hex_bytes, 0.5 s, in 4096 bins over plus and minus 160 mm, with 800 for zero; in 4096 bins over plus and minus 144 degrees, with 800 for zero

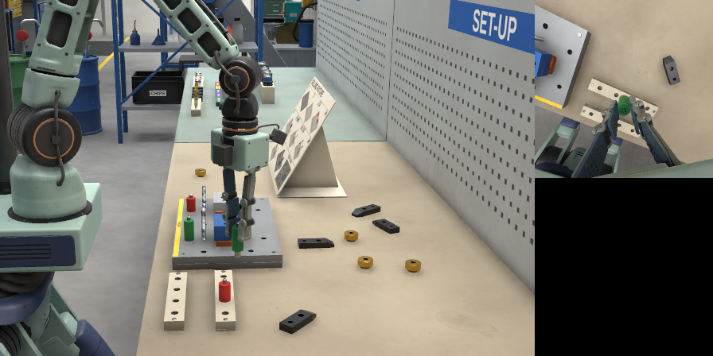R -49 482 1268, -2 100 -1, 70 1 -71, 21. Base. Camera 630, 0 29 96, 100 -1 0

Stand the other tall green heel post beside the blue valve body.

CE44A07CD7FE80384CEDB800800800
